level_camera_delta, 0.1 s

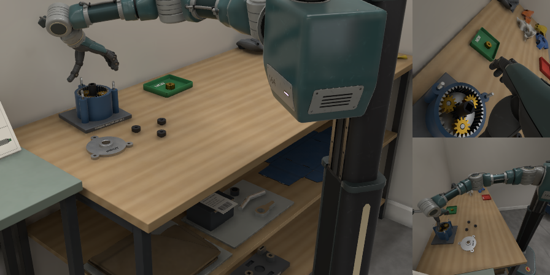R -344 585 1566, 0 100 0, 63 0 78, 96, tips 14 -35 108, 21 129 108, 4 123 112, -14 119 111, -30 106 99. Base. Camera 731, 0 45 89, 100 -1 0

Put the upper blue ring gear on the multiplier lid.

R500500500t500499499i500501499m500507497r501511493l499518486 B500500500
